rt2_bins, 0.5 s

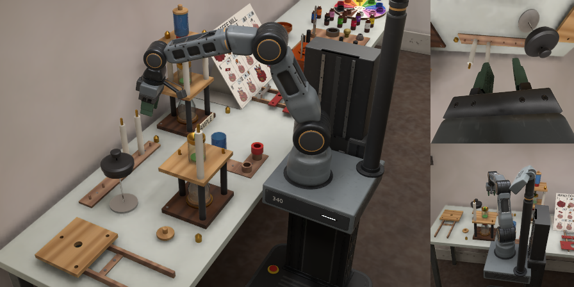R 244 -479 1133, 8 -21 -97, 95 31 1, 38. Base. Camera 1388 480 2006, -70 -44 -57, -51 86 -3

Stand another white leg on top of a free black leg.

0 108 47 85 136 131 85 152 128 128 128
